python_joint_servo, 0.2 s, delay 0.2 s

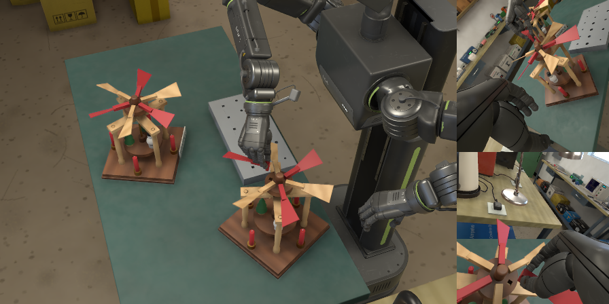R joints 127 3 -108 98 107 -35 51, 403 192 262, -18 17 -97, 66 75 1, 1, tips 13 29 104, 13 49 105, 6 38 53, -8 36 47, -18 35 43. L joints 72 137 -60 128 136 -67 -44, 235 423 262, 0 0 -100, -82 58 0, 36, tips 12 -15 104, 18 -63 105, 3 -64 105, -10 -64 102, -23 -66 92. Torso joints 664. Base. Camera 739 935 1233, -21 -62 -75, -94 33 -1
right.servo_j([2.216, 0.055, -1.892, 1.716, 1.875, -0.607, 0.895])
right.gripper.move(0.001)
right.move_thumb(0.013, 0.029, 0.104)
right.move_index(0.013, 0.049, 0.105)
right.move_middle(0.006, 0.038, 0.053)
right.move_ring(-0.008, 0.036, 0.047)
right.move_little(-0.018, 0.035, 0.043)
left.servo_j([1.259, 2.395, -1.043, 2.238, 2.373, -1.176, -0.762])
left.gripper.move(0.036)
left.move_thumb(0.012, -0.015, 0.104)
left.move_index(0.018, -0.063, 0.105)
left.move_middle(0.003, -0.064, 0.105)
left.move_ring(-0.010, -0.064, 0.102)
left.move_little(-0.023, -0.066, 0.092)
torso.move(0.664)
base.move(0.000, 0.000, 0.000)

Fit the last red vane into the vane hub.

right.servo_j([2.238, 0.005, -1.939, 1.739, 1.807, -0.552, 1.022])
right.gripper.move(0.000)
right.move_thumb(0.013, 0.038, 0.102)
right.move_index(0.014, 0.041, 0.103)
right.move_middle(0.006, 0.037, 0.054)
left.move_ring(-0.010, -0.065, 0.102)
